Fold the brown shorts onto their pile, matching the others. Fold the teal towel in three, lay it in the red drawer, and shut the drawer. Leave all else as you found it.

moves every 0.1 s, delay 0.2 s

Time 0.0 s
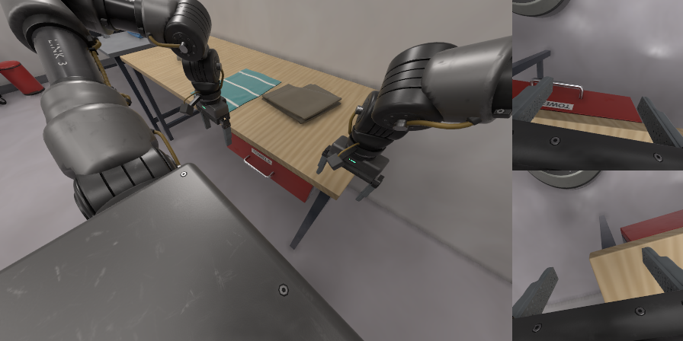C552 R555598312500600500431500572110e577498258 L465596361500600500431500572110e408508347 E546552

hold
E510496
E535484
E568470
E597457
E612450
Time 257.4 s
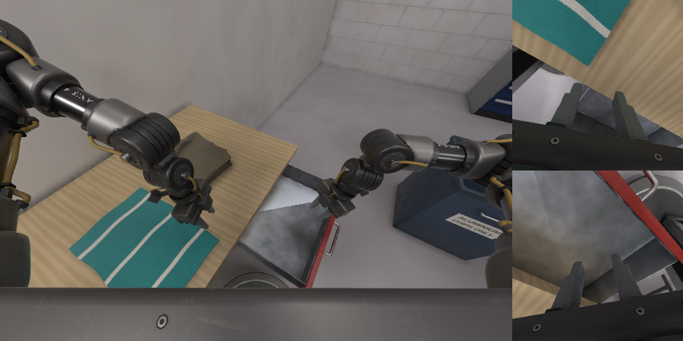C552 R547639306474596493534502406036e624562304 L466626295518598491516506599040e404527319 E500552

R473495472491515495500e463487527 L531518487495490499500
R473495472491515495500e462489525 L532518486494489499500
R475496474491514496500e463497519 L530517488494490499500
R484498484494509497500e477498512 L518511492497494499500
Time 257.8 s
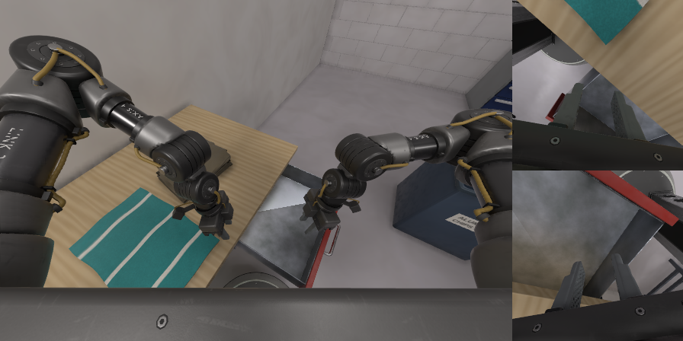C552 R536637293479597486512488401036e608557316 L480634289520597486500514599037e419536324 E500552

R495499495e493498504 L506503497
Re500500500 L501499500500500500500
L500499500
hold
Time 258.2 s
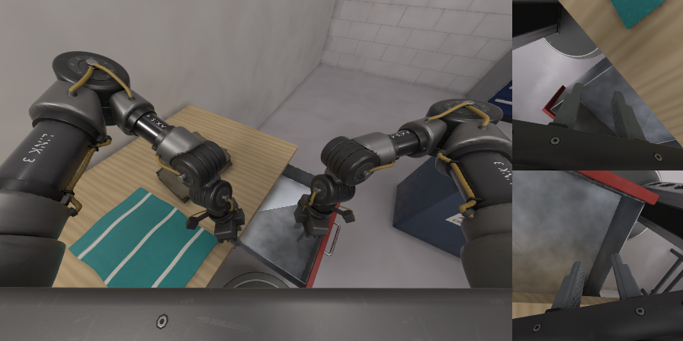C552 R532636289481596482504483402036e602556319 L485636287522596484495517598037e424539325 E500552

B500500505
B500500514
B500500524
B500500533
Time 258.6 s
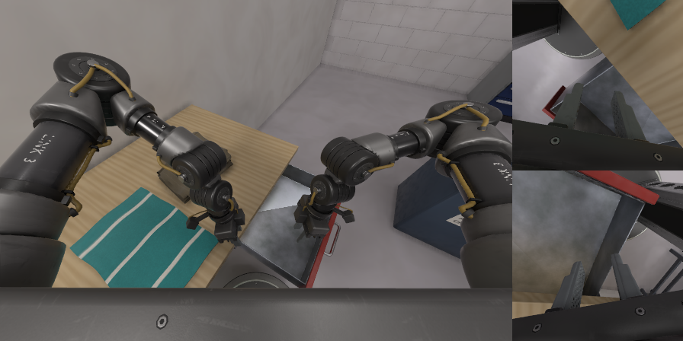C552 R532637289480596482504483402036e601557319 L485637287522596484495517598037e423540325 E500552

B500500543
R499500500 L499500500 B500500551
B500500557
L499500500 B500500563
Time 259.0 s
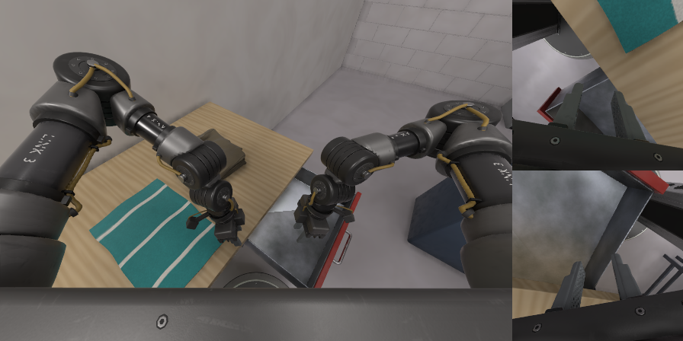C552 R532637289480596482504483402036e602557319 L485637287522596484495517598037e423540325 E500552

R499500500 B500500570
B500500574
B500500578
B500500579
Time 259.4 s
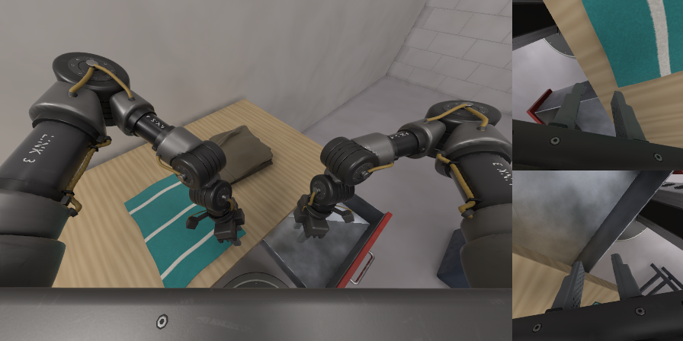C552 R531637289480596482504483402036e601557319 L485637287522596484495517598037e423540325 E500552

B500500581
B500500580
B500500578
B500500576
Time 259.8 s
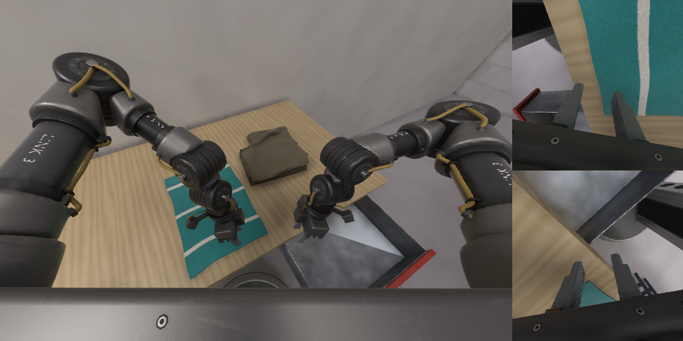C552 R532637289480596482504483402036e602557319 L485637287522596484495517598037e423540325 E500552

B500500573
B500500567
B500500561
B500500554
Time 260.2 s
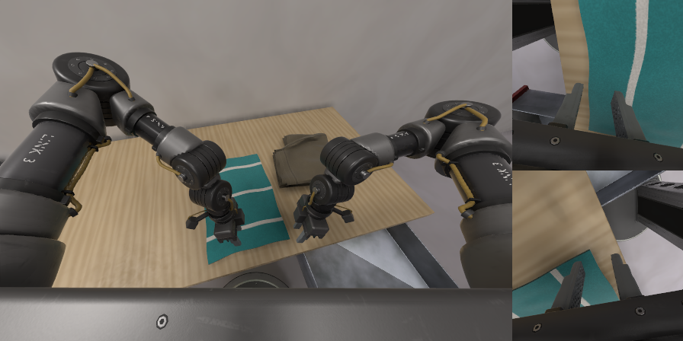C552 R532637289481596482504483402036e602557319 L485637287522596484495517598037e423540325 E500552

B500500546
R501500499 B500500538
B500500529
B500500519
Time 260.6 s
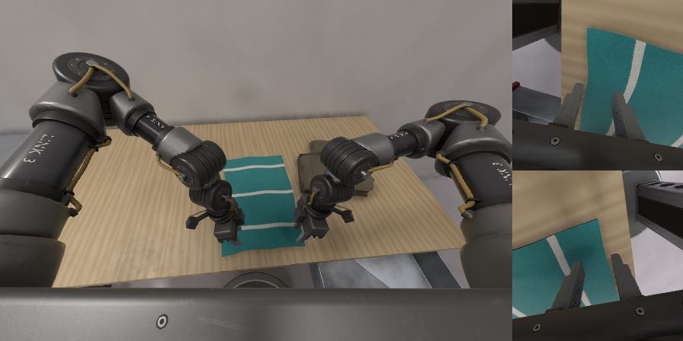C552 R532637289481596482504483402036e602557319 L485637287522596484495517598037e423540325 E500552

B500500509
L501500500
hold
hold
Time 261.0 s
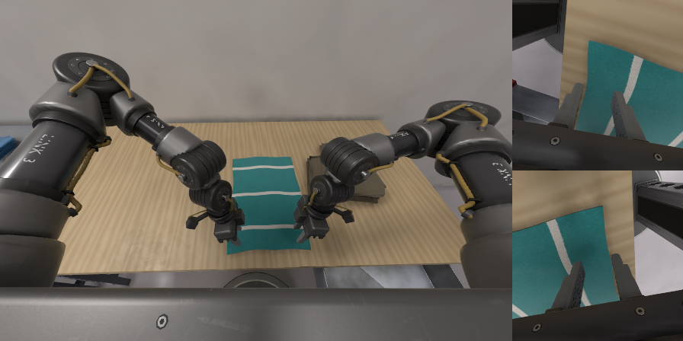C552 R532637289481596482504483402036e602557319 L485637287522596484495517598037e423540325 E500552

hold
R500500500500500500503
R500501499501500500500 L500501499501500500500
R500503498 L501503498502500500500
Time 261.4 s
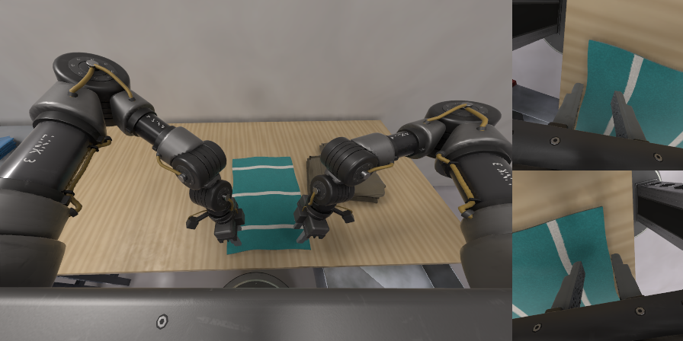C552 R532637289480596482504483402038e602557319 L485637287522596484495517598037e423540325 E500552

R501505497502500500500 L501505497502500500500
R501505498503500500500 L500505497502500500500
R500505498 L500505497502501500500
R500505498502500500500 L500505498502501500500
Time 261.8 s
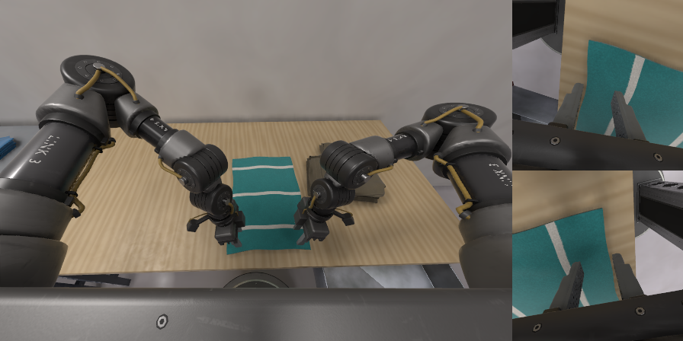C552 R532639288480597485504486401039e601559319 L485638286522597487495514599037e425541326 E500552

R501505497502500500500 L500505498502500500500
R501504497502500500500 L501504497502500500500
R500504498502500500500e496502501 L501504497502500500500
R500504498503500501500e497499501 L500505498503500500500
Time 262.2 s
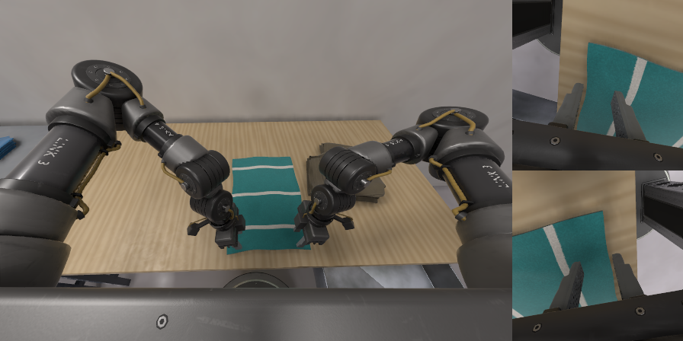C552 R532641287480597488504488401039e600561319 L485641285522597490496512599037e428543326 E500552

R500505498e496500500 L500505497503500500503
R501505498502500500500 L500505497502500500500
R501505497502500500500 L501505498502500500500
R500504497503501500500 L501505498502500500500
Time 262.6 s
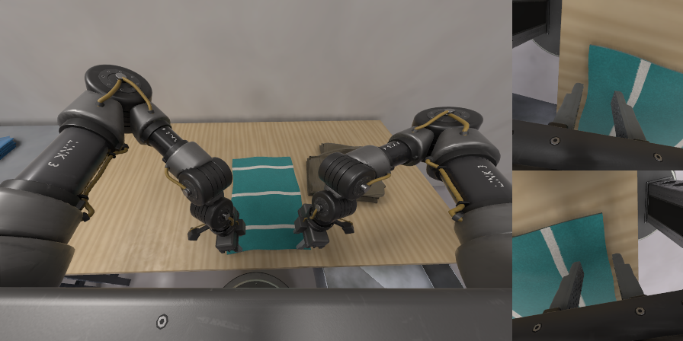C552 R532643287480598491504492400039e599561320 L485643284522597493496508600040e431546326 E500552

R500505498 L500505497502500500500
R501505498502500500500e495498502 L500505497503500501500
R501505498502500500500e494495503 L501505497
R499505496502500501500e489491504 L501504498502501500500
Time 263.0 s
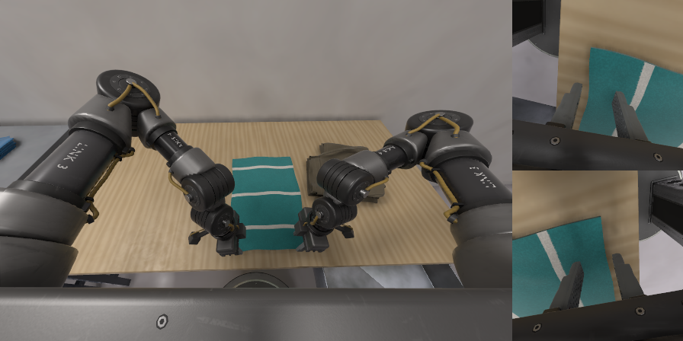C552 R533645286480598495504495400039e597562320 L486645283521598497496504600040e435548327 E500552

R499505496502499501500e485482506 L500505498502500500500
R500504497502500500500e480475508 L499505498503500500500
R502504499502501499500e482479508 L500505498
R502505500e492493503 L501505498
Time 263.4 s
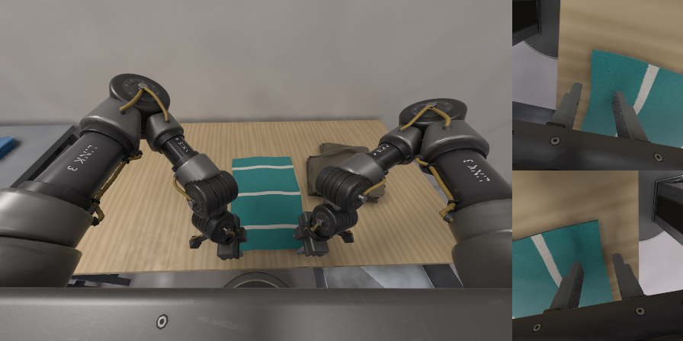C552 R532647284479598498504499400039e590555323 L486647282521598500496501600040e439550326 E500552

R501505501e501503500 L500505499
R501506500e503505500 L500505500
R500506500 L500506500
R500505500 L500506500
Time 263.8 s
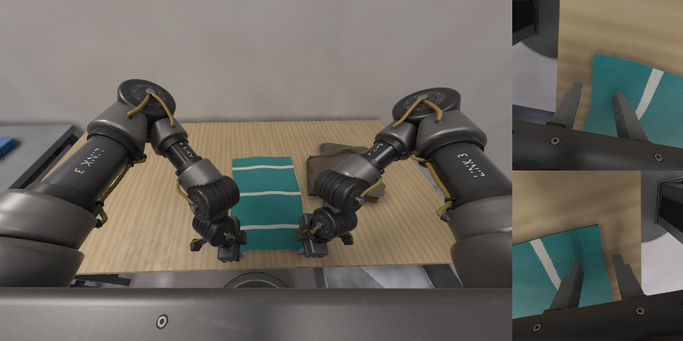C552 R533650284480598499503500400039e588554324 L486649282521598500496500600040e439552326 E500552

R500505500 L500506500
R500503500 L500503500
hold
hold
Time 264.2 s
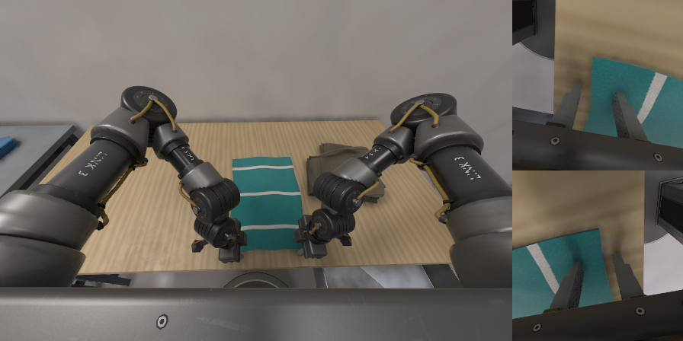C552 R533652284480598499503500400039e589557323 L486652282521598501496500600040e439555326 E500552

hold
R500501500 L500501500
hold
R499501500
R499502500500500500488 L500501500500500500486
hold
R500501500
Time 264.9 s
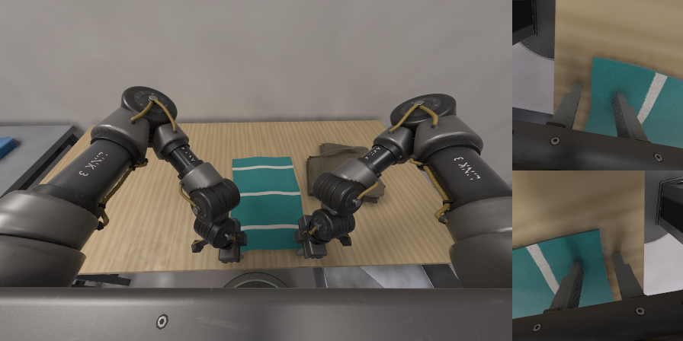C552 R533652284480598499504500400039e589557323 L486652282521598501496500600040e439555326 E500552

hold
R500501499500500500490 L500501500500500500490
R500501499500500500490 L500502500500500500490
R500502499499500500493 L500502500500500500492
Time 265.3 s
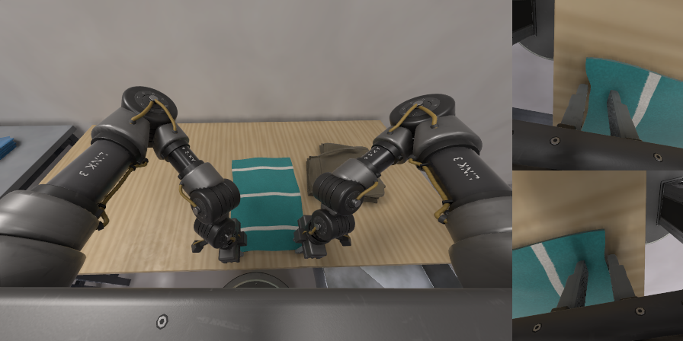C552 R533652285480598500504500400021e589557323 L486652282521598501496500600020e439555326 E500552

L500501500
R501502501500500500493 L500502501500500500494
R501502501500500500494 L500502501500500500494
hold
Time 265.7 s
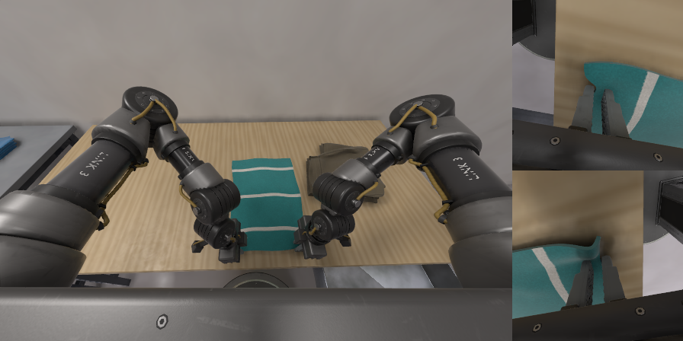C552 R533652284479598499504500400008e589557324 L486652282521598501496500600008e439555327 E500552

hold
hold
L499501501
hold
L500502502
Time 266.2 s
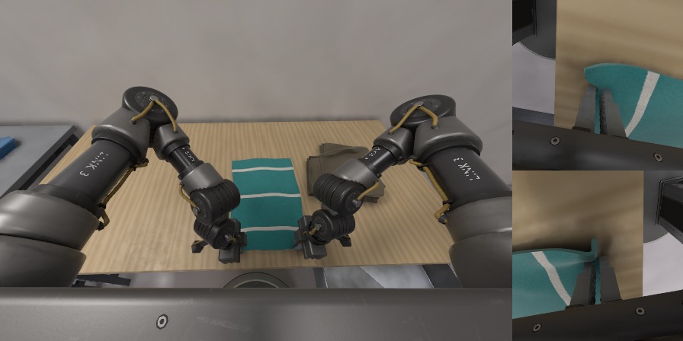C552 R533652284479598499504500400007e589557324 L486652282521598501496500600007e439555327 E500552

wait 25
R500503501
hold
R501502501
hold
hold
hold
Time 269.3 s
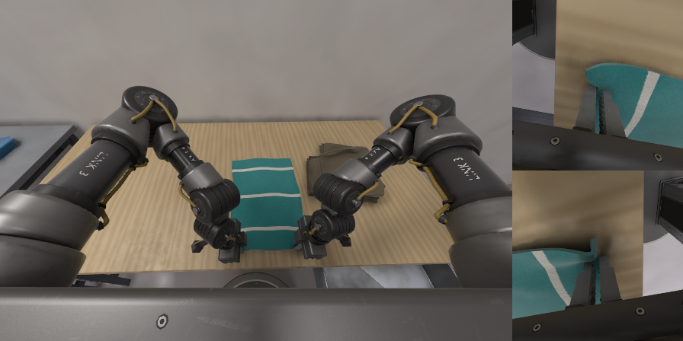C552 R533652284479598499504500400007e589557324 L486652282521598501496500600007e439555327 E500552

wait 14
R501501501
hold
R500501501 L500501501
hold
R501500501 L499500502499500500500
R501496504497500500500 L499496505496500500500
R500491508494500500500 L499492509494500500500
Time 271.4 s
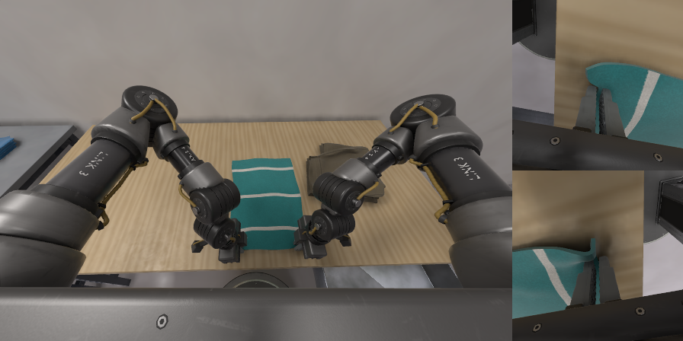C552 R533652284479598499504500400007e589557323 L486651282521598501496500600006e439555327 E500552

R500488510492500500500 L500489511492500500500
R500487509492500500495 L500488510492500500500
R500487509492500499500 L500488510492500500500
R500488508493499499500 L499488509493500500500
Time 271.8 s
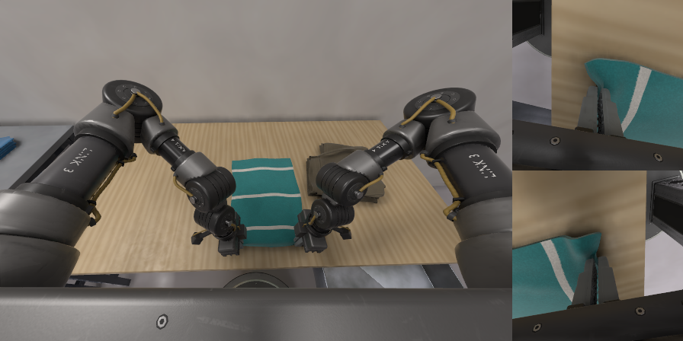C552 R533648287479597490503491400004e595550321 L486648285521597492496509599003e428550326 E500552

R500492505496500500500 L499493506495500500500
hold
R500500500499500500500 L501500500
hold
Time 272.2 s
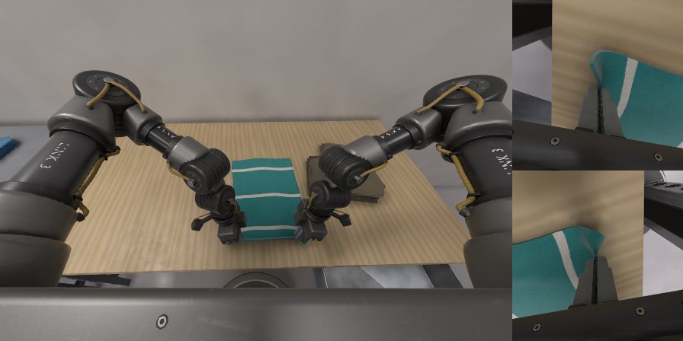C552 R533644290480596483504483402003e598546321 L486644289521596483496518598003e424547326 E500552

hold
hold
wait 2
R501501499
hold
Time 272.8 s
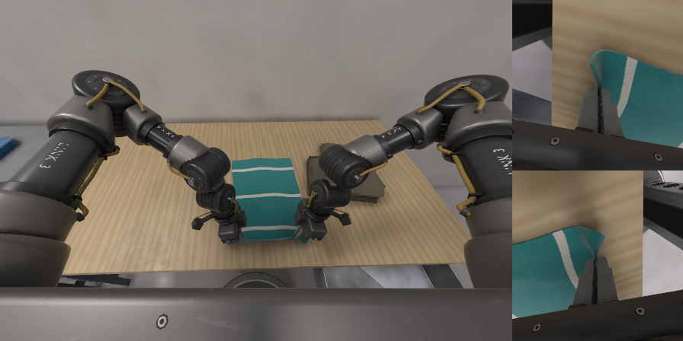C552 R533644290480596482504482402003e597547321 L486644288521596483496518598003e423547326 E500552

hold
hold
R499493506499500500500 L499493505499500500500
R499486511497500500500 L499486510497500500500
R499483513496500500500 L499484513497500500500
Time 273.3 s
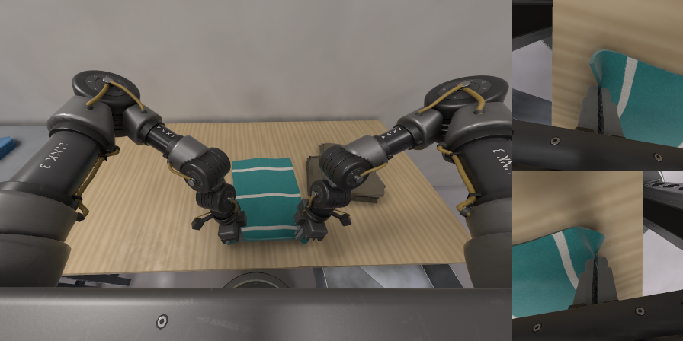C552 R533644290480596482504482402003e598546321 L486643288521596483496518598003e423546326 E500552

R499484513496500500500 L500484513497500499500
R499484513496500500500 L500484513496500499500
R499485514496500500500 L500485513496500500500
R499488518496500500500e499487498 L499488517496500500500
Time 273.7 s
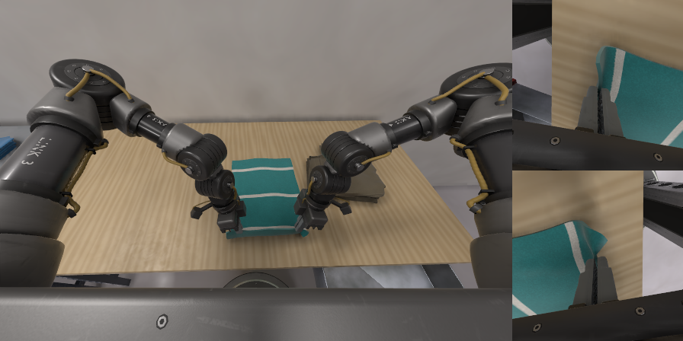C552 R533636296480595476504477403003e600539319 L485636294522595478496523597003e418540325 E500552

R499491521495500500500 L499491521495500500500e493490498
R499493522494500500500 L499493523494500500500
R499493523495500500500 L499494523495500500500
R500494523495500499500 L499494523495500500500
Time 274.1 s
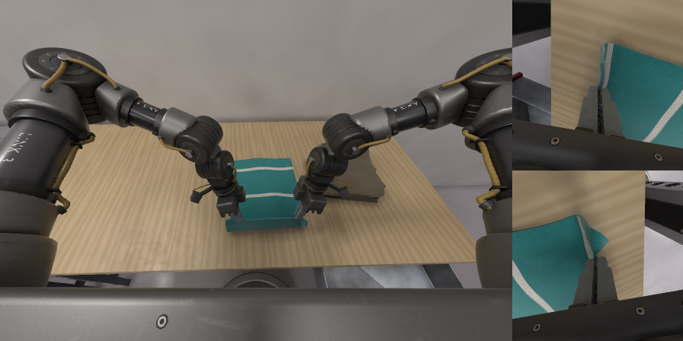C552 R532631304480593470504470405003e599535319 L485632302522593472497530595003e415536324 E500552

R500494523495500499500 L500494523495500500500
R499500521495500500500 L499499521495500500500
R499506520494500500500 L499505520494500500500
R499508519495500500500 L500508518494500500500
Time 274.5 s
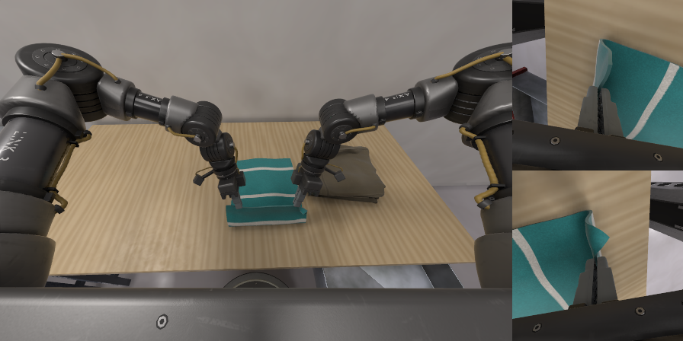C552 R532629314480591463504462407000e596534320 L485629312522591464497537593003e415536324 E500552

R499505512497500500500 L500505511
hold
L500499499
R500499498
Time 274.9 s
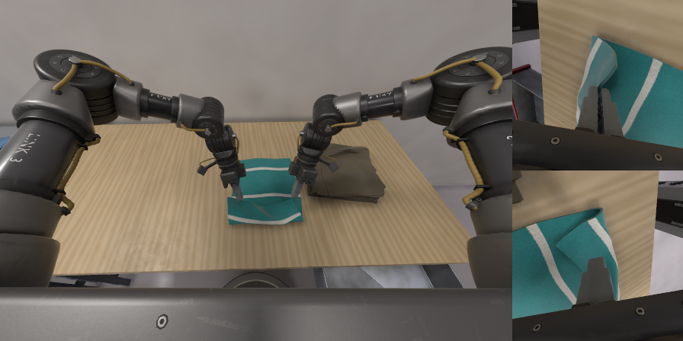C552 R532632320480588456504456410000e592537321 L484632318522588458497544590003e418538324 E500552

L500500500
hold
hold
hold
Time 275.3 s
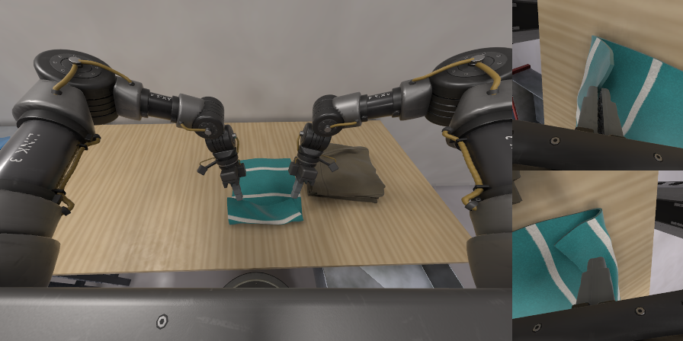C552 R532631320480588457504457410000e592537322 L484631318522588459497543590003e418538325 E500552

R501499503504500500510 L500503507498500500500
R501499506507500500517 L500506514496500500500
R501500508509500500500 L500508518495500500500
R502500508509500500509 L500508518495500500500
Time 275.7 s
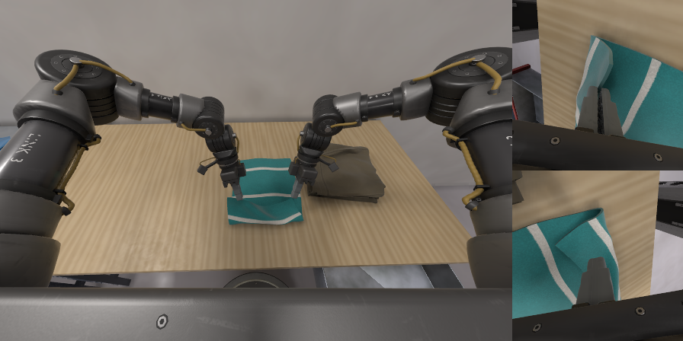C552 R532631321481590460504460408009e593536322 L484632320522587457497545589003e420540325 E500552

R502499508509501500500 L500508517495500499500
R502499507509501500506 L499508516495500499500
R501500506509500500500 L499510514496499500500
R501502505508500500506 L499512513496499501500
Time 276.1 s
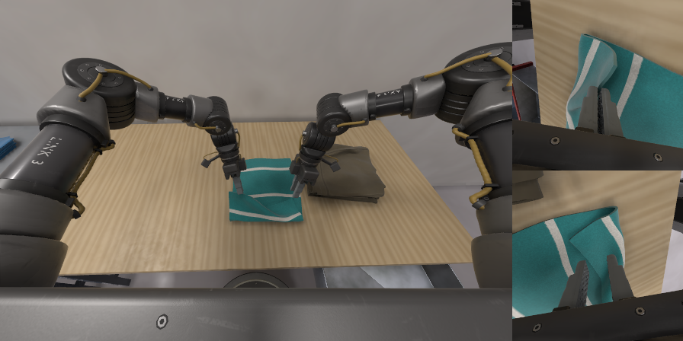C552 R532631324480594473503473404031e596534320 L484636328523583450497552585003e427544326 E500552

R501503504508500500500 L500514512496500500500
R502503504508500501507 L500514513496500500500
R501503504508500501500 L500514512495500500500
R501503504508500500506 L500514512495500500500
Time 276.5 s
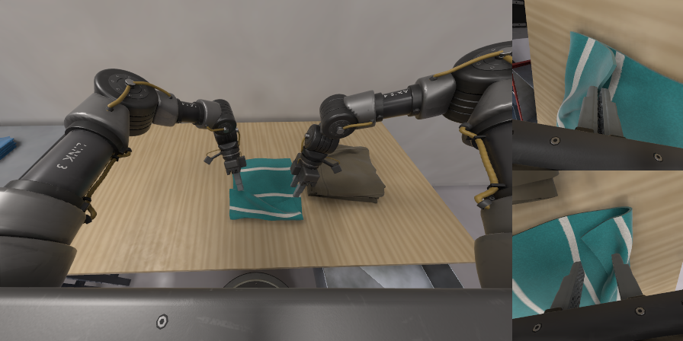C552 R533632327480597485503485401043e598534319 L484641334523580444497558582003e435550326 E500552

R502502504508500500500 L500514512496500500500
R501502503508500500500 L499513512497500500500
R501501502 L500508507498500500500
hold
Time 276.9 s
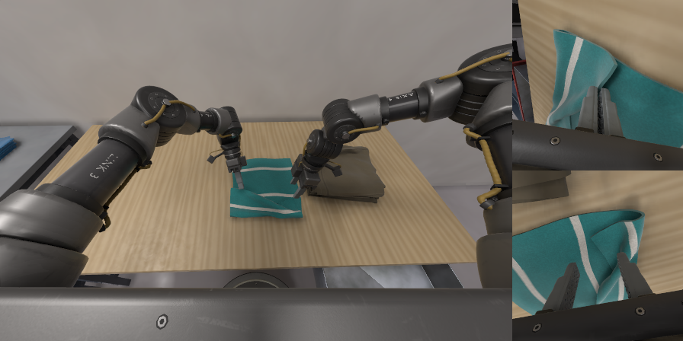C552 R534633329479598497504497400050e600534318 L484647339523576439497563577003e447558325 E500552

hold
R499500500
hold
hold
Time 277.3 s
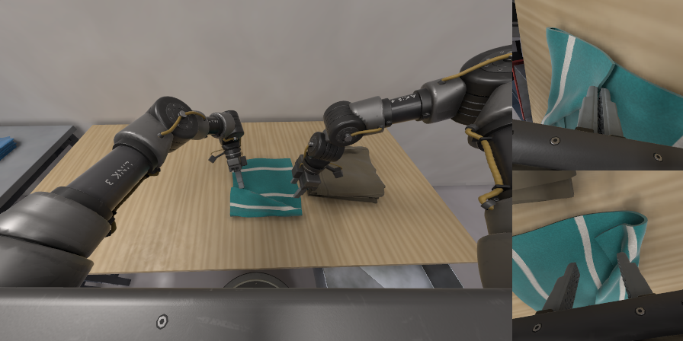C552 R534633329479598499504500400050e600534319 L484649340523575438497564576003e449559325 E500552

R496511497499492500497e493505504
R492523493499485500494e488513507
R490527492498483501500e485518508
R491526493498484501500
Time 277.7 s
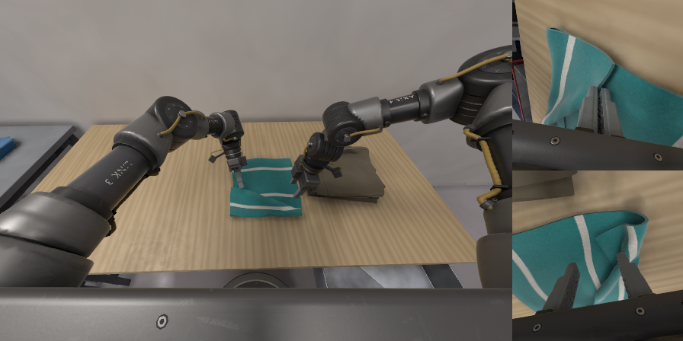C552 R532637328480598496511499401045e597537320 L484648340523575438497564577003e448559325 E500552

R495523494499490500500
R499520494
R501511497
hold
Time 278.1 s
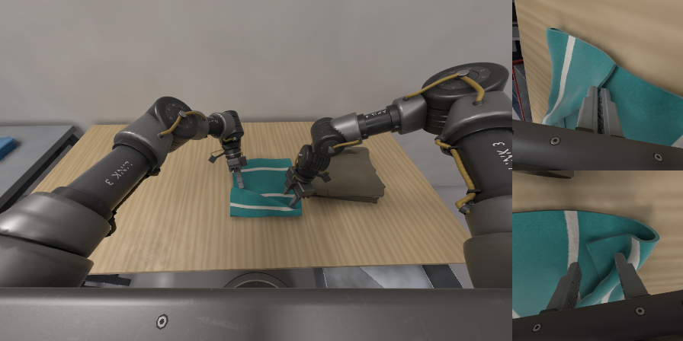C552 R530648325480598490530497405044e593545322 L484649340523575438497564576003e449559325 E500552

hold
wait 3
R500499499
hold
hold
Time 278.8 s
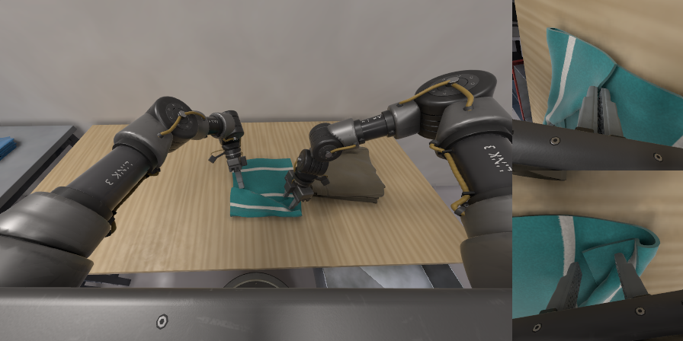C552 R530650325480598491530497405044e593545322 L484649340523575438497564577003e449559325 E500552

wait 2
R500502500
R500503500
R500503500
R500503500
